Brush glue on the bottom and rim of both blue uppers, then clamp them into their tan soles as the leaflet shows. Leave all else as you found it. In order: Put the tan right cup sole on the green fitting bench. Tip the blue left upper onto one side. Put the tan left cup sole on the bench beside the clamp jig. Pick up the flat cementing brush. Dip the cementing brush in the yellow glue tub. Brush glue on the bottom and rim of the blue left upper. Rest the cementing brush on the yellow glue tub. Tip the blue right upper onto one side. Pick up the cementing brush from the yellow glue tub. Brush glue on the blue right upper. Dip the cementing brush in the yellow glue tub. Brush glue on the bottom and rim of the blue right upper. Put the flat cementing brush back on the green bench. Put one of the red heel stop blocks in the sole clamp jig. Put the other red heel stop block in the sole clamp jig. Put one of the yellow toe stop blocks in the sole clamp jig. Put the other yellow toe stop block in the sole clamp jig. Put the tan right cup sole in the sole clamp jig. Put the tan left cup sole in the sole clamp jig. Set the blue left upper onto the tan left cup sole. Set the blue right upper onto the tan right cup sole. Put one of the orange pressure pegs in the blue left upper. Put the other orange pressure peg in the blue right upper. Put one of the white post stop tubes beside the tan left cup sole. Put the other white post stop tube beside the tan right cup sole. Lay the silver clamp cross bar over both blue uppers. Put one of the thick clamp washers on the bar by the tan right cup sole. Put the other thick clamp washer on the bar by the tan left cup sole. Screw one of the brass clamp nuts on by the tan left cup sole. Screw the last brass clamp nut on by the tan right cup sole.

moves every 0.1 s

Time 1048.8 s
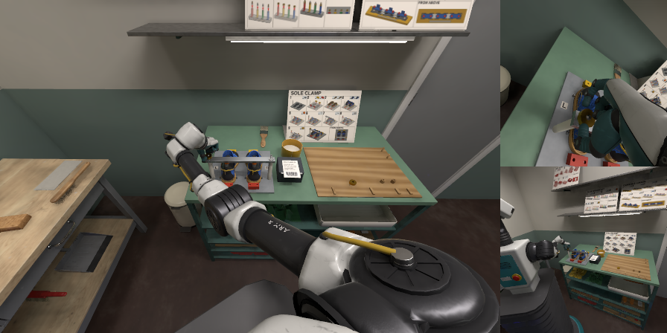C545 R449641404500600501518499598015t511527606i525569608m507545569r490542562l478541556e485597309 E470545

Rt493505500i506493500
Rt500508499i499492499
Rt505511498i494490497
Rt507510498
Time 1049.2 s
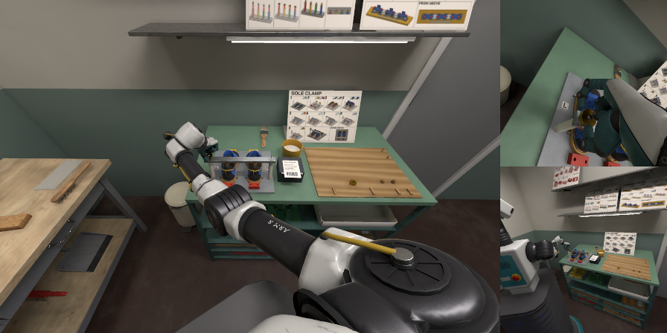C545 R449641404501600501518499598007t505530606i529560607m507545569r490542562l478541556e486597310 E470545

Rt507508498
Rt507507497i498499499
Rt507506497i497499499
Rt507506497i496500499
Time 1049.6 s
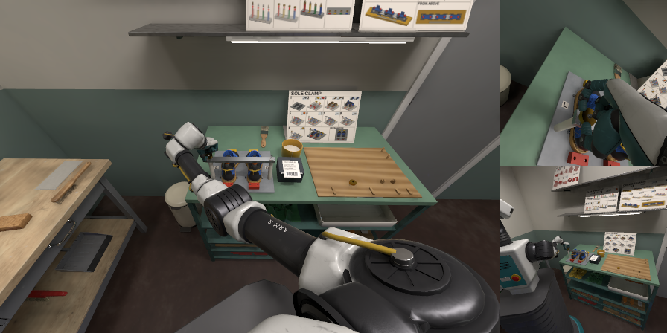C545 R449641404500600501518499598004t509532607i526559606m507545569r490542562l478541556e485597310 E470545

Rt508505496i495499499
Rt506504496i495500499
Rt505504497i496500500
Rt504502498
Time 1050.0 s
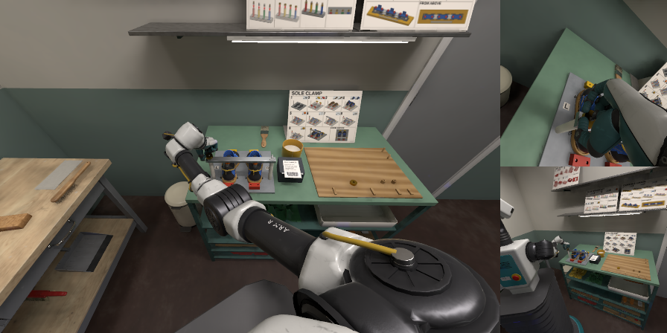C545 R449641404500600501518499598000t518537603i520558605m507545569r490542562l478541556e486597309 E470545

Rt501493502i497507503
Rt500491503i498510503
Rt500491502i498512502
Rt498495501i500507501
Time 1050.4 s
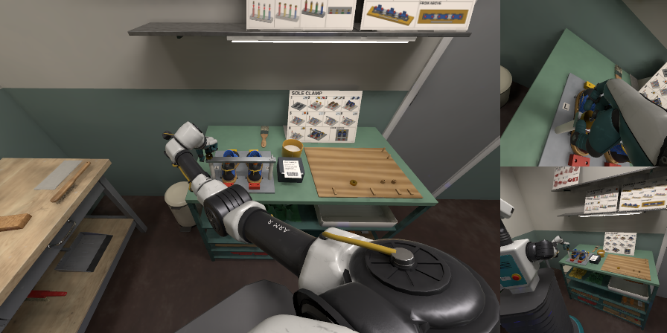C545 R449641404500600501518499598012t520529606i518567608m507545569r490542562l478541556e486597309 E470545

Rt492498500i505503500
Rt487501500i511498500
Rt485503500i513495500
Rt490504500i508494500
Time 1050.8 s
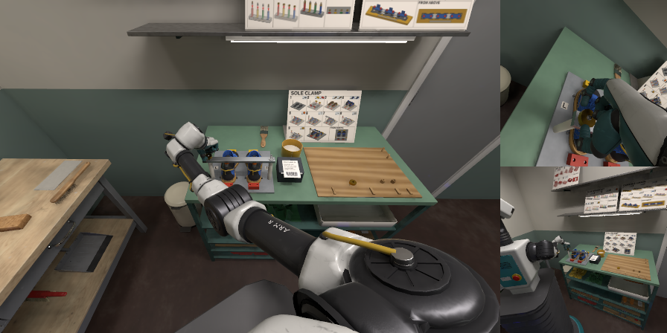C545 R449641404500600501518499598014t508527606i528568608m507545569r490542562l478541556e485597309 E470545

Rt498507499i502493499
Rt504510498i496491498
Rt507511497i495491497
Rt507509498i496495498
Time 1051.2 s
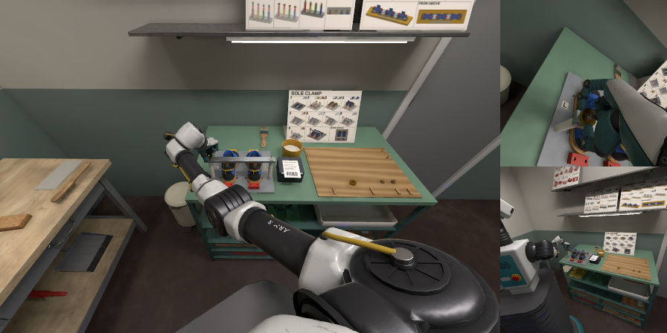C545 R449641404501600501518499598005t505531606i528558606m507545569r490542562l478541556e485597310 E470545

Rt507507498i497498499
Rt507506498i496499499
Rt507506497
Rt508505496i496499498
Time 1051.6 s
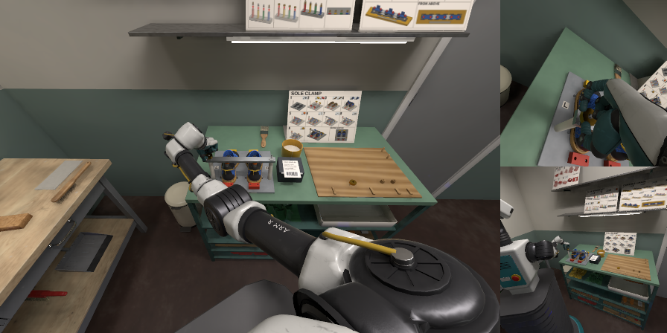C545 R449641404500600501518499598004t512533607i524558606m507545569r490542562l478541556e485597310 E470545

Rt506504496i496500499
Rt505504497i495500500
Rt504503497
hold
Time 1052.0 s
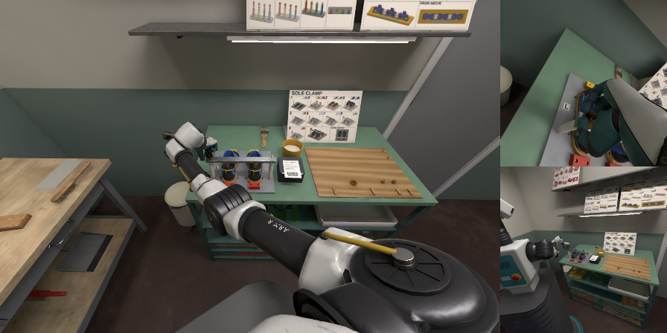C545 R449641404500600501518499598000t519537603i519558606m507545569r490542562l478541556e486597309 E470545

Rt501492502i498509502
Rt500490502i498512502
Rt499491502
Rt495496501i503506501
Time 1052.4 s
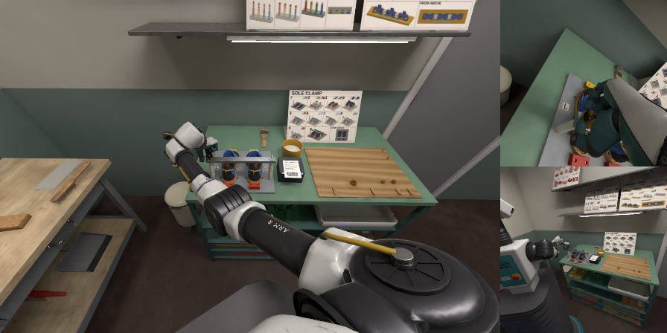C545 R450641404501600501518499598013t520528605i517568607m507545569r490542562l478541556e486597309 E470545

R501499499t489499501i510500501
Rt485502500i513496500
Rt488504500i510494500
Rt495506499i504494499
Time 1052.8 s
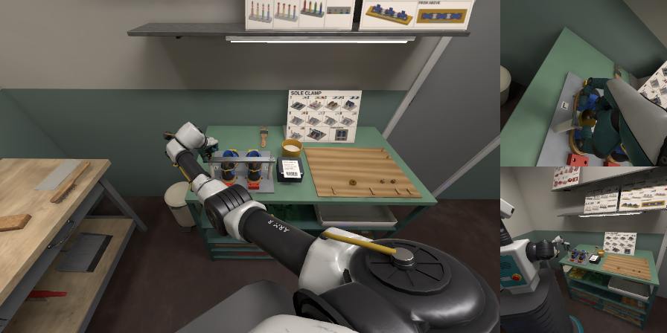C545 R449641404500600501518499598013t505528606i530566608m507545569r490542562l478541556e485597309 E470545

Rt502509499i498492498
Rt506511498i495491497
Rt507509498i495493498
hold
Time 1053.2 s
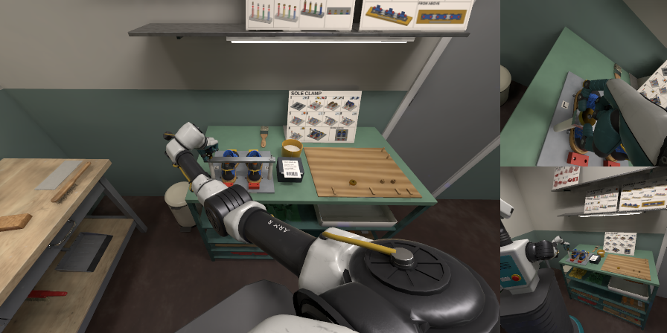C545 R449641404500600501518499598005t507531606i527557606m507545569r490542562l478541556e485597310 E470545

Rt506507497i497499499
Rt506507497i497499499
Rt508506496i496500498
Rt508505496i495499499
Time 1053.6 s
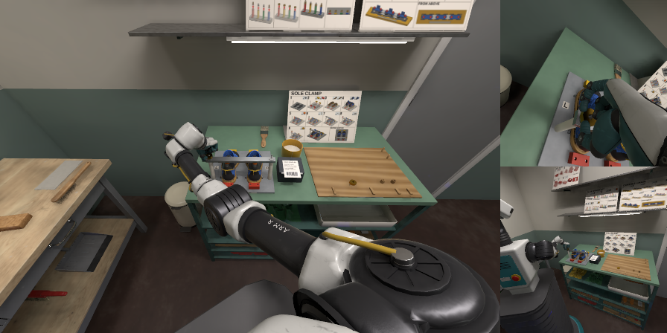C545 R449641404500600501518499598003t513533606i524558606m507545569r490542562l478541556e485597310 E470545

Rt505504496i495500499
Rt504503497i496500500
Rt504502498
Rt501492503i498508503
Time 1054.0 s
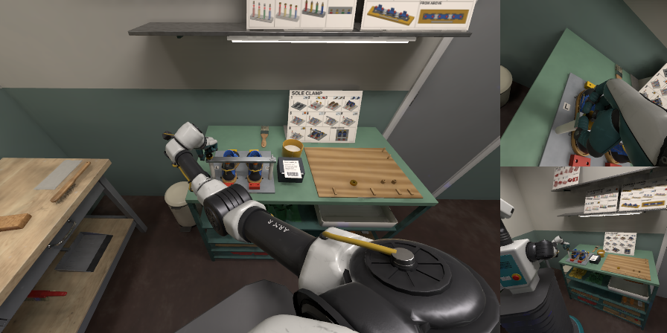C545 R449641404500600501518499598000t519537603i519558605m507545569r490542562l478541556e486597309 E470545

Rt500491503i498511503
Rt500491502i498512503
Rt497495500i501507501
Rt491498500i507502500
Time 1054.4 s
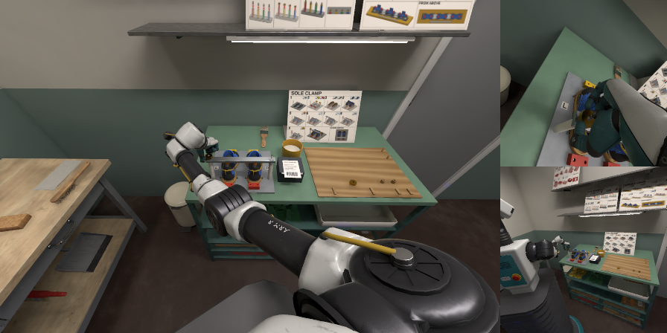C545 R450641404501600501518499598015t519527605i517570608m507545569r490542562l478541556e486597309 E470545

Rt486501500i512497500
Rt486503500i512495500
Rt492505500i507494500
Rt499508499i500492498
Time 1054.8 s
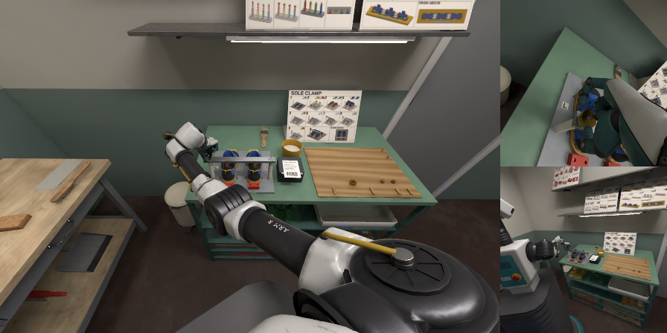C545 R449641404500600501518499598012t504528606i531566608m507545569r490542562l478541556e485597310 E470545

Rt505511498i495491497
Rt507512497i495491497
Rt507509498i496495499
Rt507507498i498499500
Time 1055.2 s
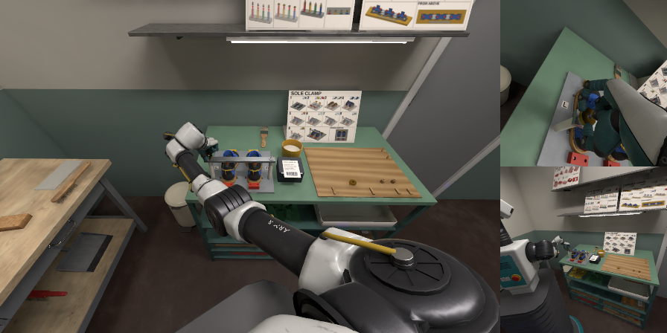C545 R449641404500600501518499598005t506532606i527558606m507545569r490542562l478541556e485597310 E470545

Rt508506497i497499499
Rt507506497i496499498
Rt508505496i496499498
Rt506504496i495499499
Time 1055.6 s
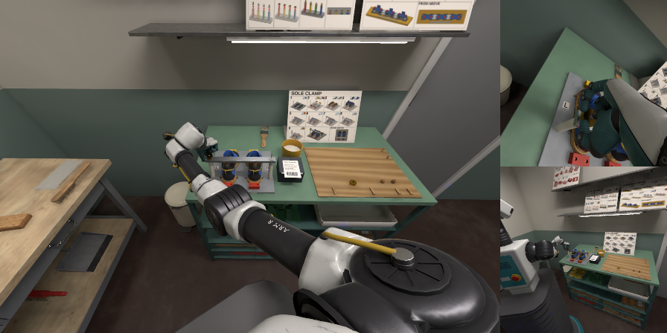C545 R449641404500600501518499598003t514534606i523559605m507545569r490542562l478541556e486597310 E470545

Rt505504497i496500500
Rt504503497
hold
Rt500491503i497509503
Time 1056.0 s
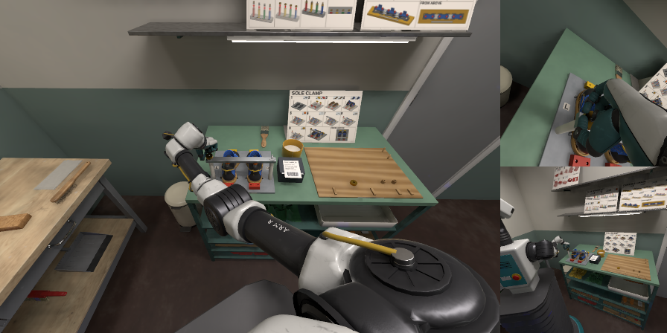C545 R449641404500600501518499598000t520537603i519558605m507545569r490542562l478541556e486597309 E470545

Rt500489503i498512503
Rt498491502i498511502
Rt493496500i504505500
Rt488500500i510499500
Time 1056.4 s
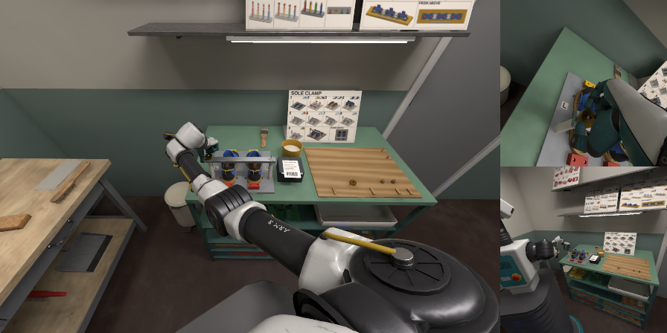C545 R450641404500600501518499598016t518527605i518570608m507545569r490542562l478541556e486597309 E470545

Rt485503500i513496500
Rt489504500i509495500
Rt496507499i503494499
Rt503510499i497492498
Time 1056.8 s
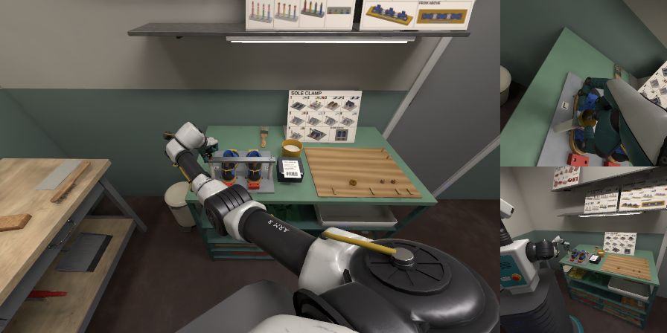C545 R449641404500600501518499598011t503529606i531565607m507545569r490542562l478541556e486597310 E470545

R501499499t507511498i495491497
Rt508509498
Ri497497499
Rt507507497
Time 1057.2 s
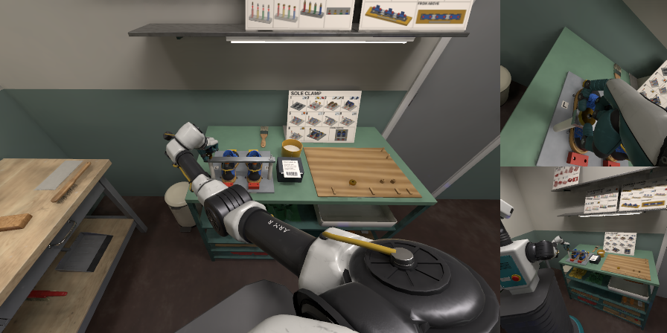C545 R449641404500600501518499598005t507532606i527558606m507545569r490542562l478541556e485597310 E470545

Rt508506497i496499499
Rt508505496i495499498
Rt509505496i495499499
Rt505504497i495499499
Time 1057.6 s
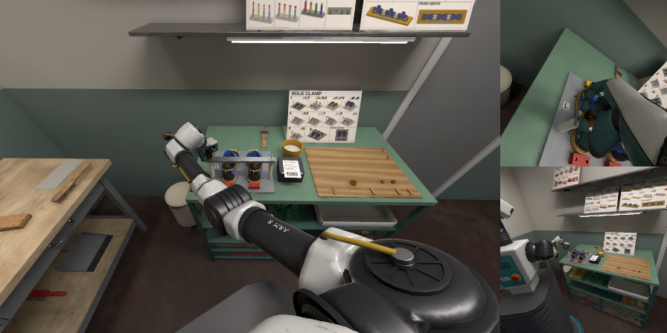C545 R449641404500600501518499598003t516534605i522559605m507545569r490542562l478541556e486597310 E470545

Rt504503497
Rt503502499i498500500
Rt501492502i498508503
Rt500490503i498511503
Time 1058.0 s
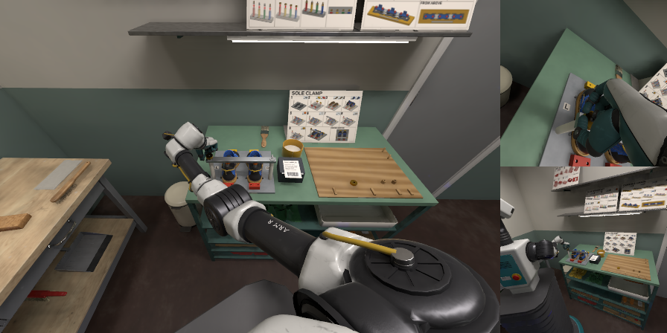C545 R449641404500600501518499598001t520536604i519559605m507545569r490542562l478541556e486597309 E470545

Rt500490502i498511503
Rt496495501i502506501
Rt490499500i508501500
Rt485502500i512497500
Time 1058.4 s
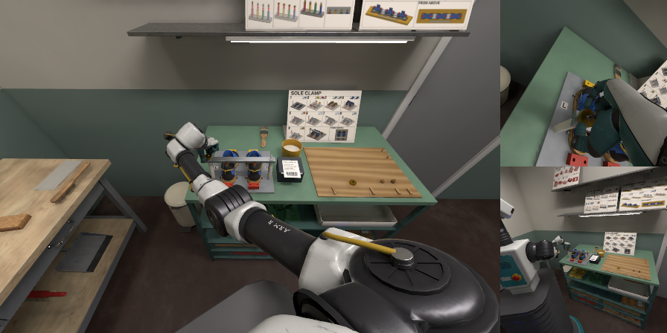C545 R450641404500600501518499598016t516527606i521570608m507545569r490542562l478541556e485597309 E470545

Rt486504500i511495500
Rt493505500i506494500
Rt501509499i499492498
Rt506511498i495491497
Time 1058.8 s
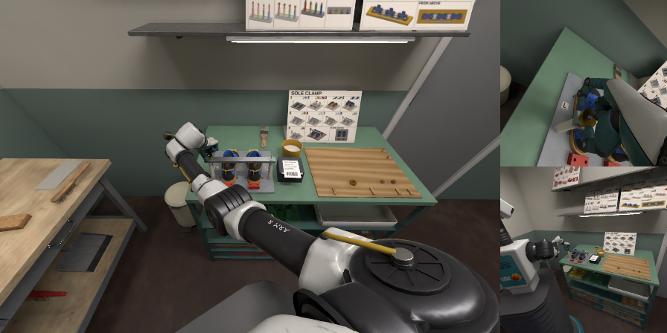C545 R450641404500600501518499598009t503530606i531563608m507545569r490542562l478541556e486597310 E470545

Rt508510498i495493497
Rt507508498i497496499
Rt507507497i497498499
Rt508506497
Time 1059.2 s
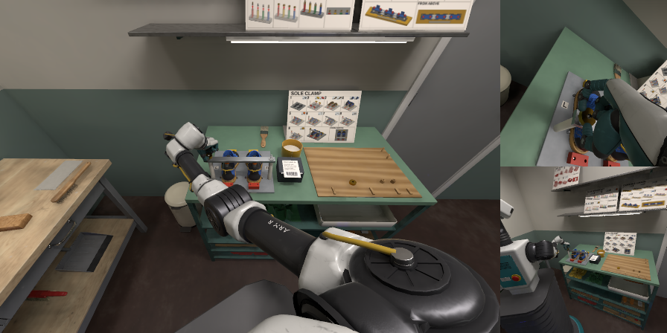C545 R449641404500600501518499598005t507532607i527558607m507545569r490542562l478541556e485597310 E470545

Rt508506496i496499498
Rt508505496i495499498
Rt506504496i495499499
Rt505504497i496499500
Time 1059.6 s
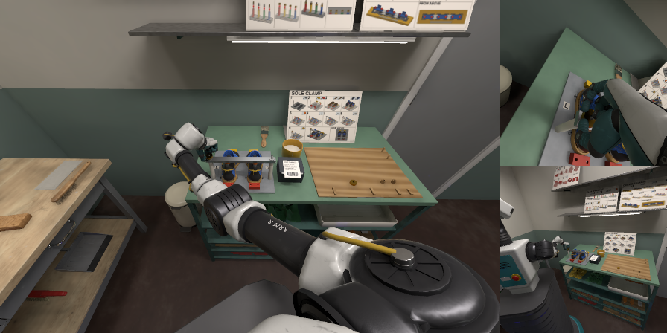C545 R449641404500600501518499598002t517534605i521559605m507545569r490542562l478541556e486597310 E470545

Rt504503498i497500500
Rt501493502i497507502
Rt500491502i497510502
Rt500490502i498511503
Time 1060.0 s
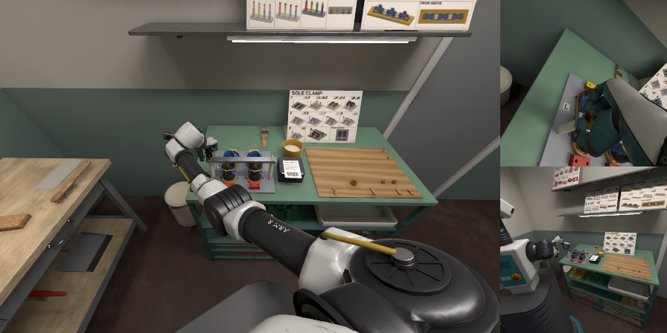C545 R449641404500600501518499598008t520531605i518563606m507545569r490542562l478541556e486597309 E470545

Rt498495501i500507502
Rt493498501i506504501
Rt487501500i512499500
Rt485503500i513495500
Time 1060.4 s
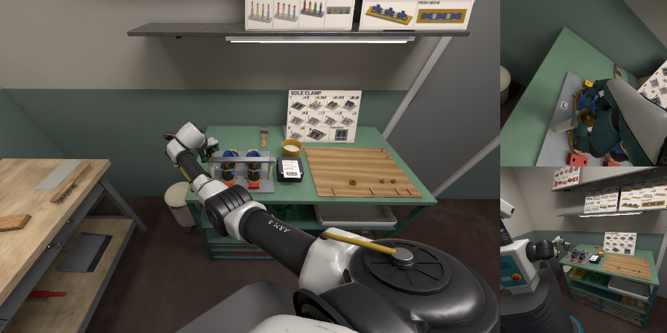C545 R450641404500600501518499598015t513527606i524570608m507545569r490542562l478541556e485597309 E470545

Rt490504500i508494500
Rt498507499i501493499
Rt504510498i496491497
Rt506512498i494491497
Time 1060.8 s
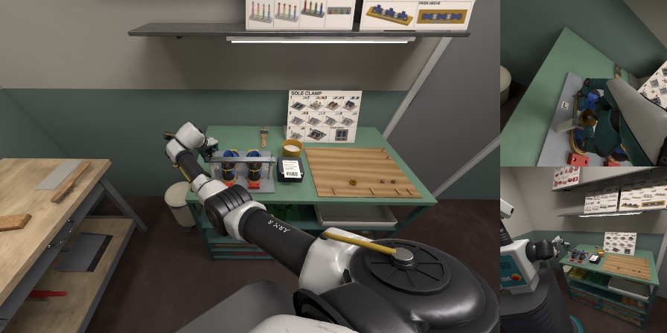C545 R450641404501600501518499598008t504530606i530561607m507545569r490542562l478541556e486597310 E470545

Rt507509498i496494498
Ri497498499
Rt508506497i497499499
Rt508506497i496499499
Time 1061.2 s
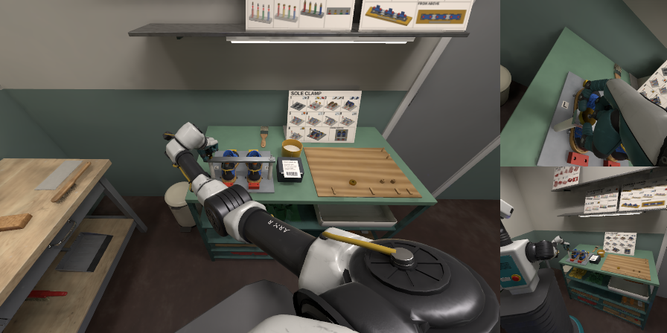C545 R449641404500600501518499598005t508532607i526559607m507545569r490542562l478541556e485597310 E470545

Rt508505496i495499498
Rt507504496i495499498
Rt505504497i496499499
Rt504503497i497500500
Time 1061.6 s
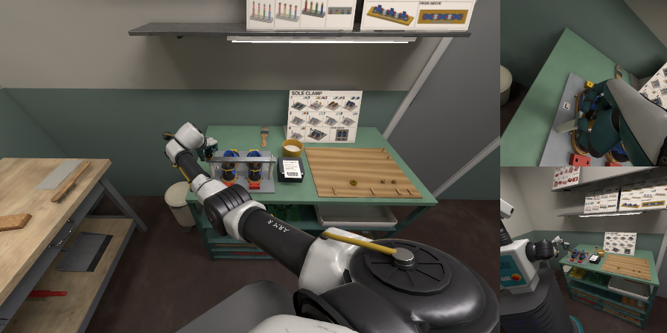C545 R449641404500600501518499598001t518536604i520559605m507545569r490542562l478541556e486597309 E470545

Rt503501499
Rt501492502i498509502
Rt500490503i498512503
Rt499491502i498511502
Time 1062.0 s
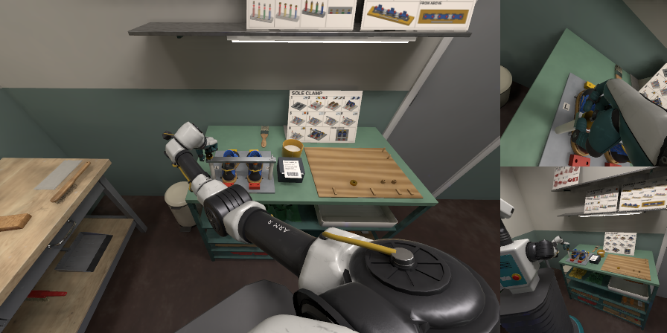C545 R449641404500600501518499598009t520531605i518565607m507545569r490542562l478541556e486597309 E470545

Rt495496501i503506501
Rt488499500i509500500
Rt485502500i513496500
Rt488504500i511494500
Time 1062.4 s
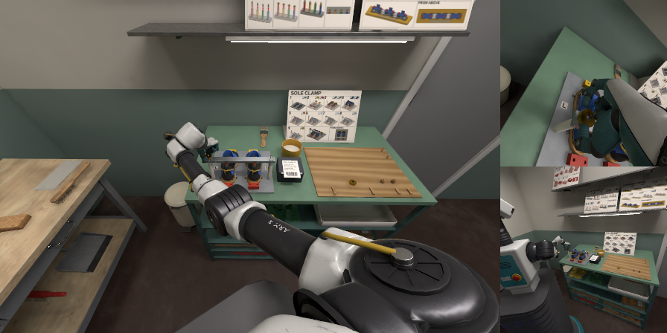C545 R449641404500600501518499598015t509527606i526569608m507545569r490542562l478541556e485597309 E470545

Rt495506500i504493500
Rt502509499i498492499
R501499499t506511498i495491497
Rt507509498i495493497
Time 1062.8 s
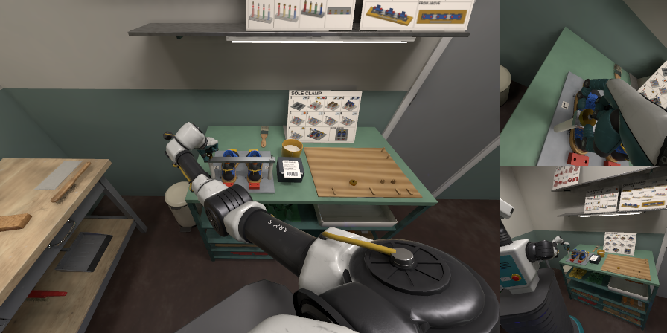C545 R450641404501600501518499598006t505531606i528559607m507545569r490542562l478541556e486597310 E470545

Ri497497498
Rt506507497i497499499
Rt507506497i497499499
Rt508506496i496499499
